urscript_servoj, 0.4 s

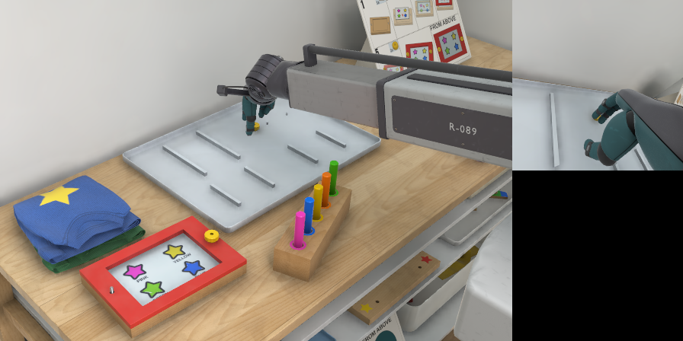R joints 4 76 204 -35 -43 59, 829 -118 70, 14 -2 -99, 72 -68 12, 38, tips 15 21 122, 24 74 123, 6 74 123, -9 31 78, -18 32 70. Torso joints 682. Base. Camera -114 811 842, 58 -59 -56, -70 -72 3
servoj([0.0747, 1.3219, 0.204, -0.6072, -0.7443, 1.0333])
rq_move(152)
set_thumb([0.015, 0.021, 0.122])
set_index([0.024, 0.074, 0.123])
set_middle([0.006, 0.074, 0.123])
set_ring([-0.009, 0.031, 0.078])
set_little([-0.018, 0.032, 0.070])
set_torso([0.682])
set_base([0.000, 0.000, 0.0000])

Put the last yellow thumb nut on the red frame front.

servoj([0.1800, 1.3554, 0.264, -0.3282, -0.7552, 0.5440])
set_middle([0.006, 0.073, 0.123])
set_little([-0.018, 0.033, 0.070])
set_base([0.000, 0.000, -0.0001])
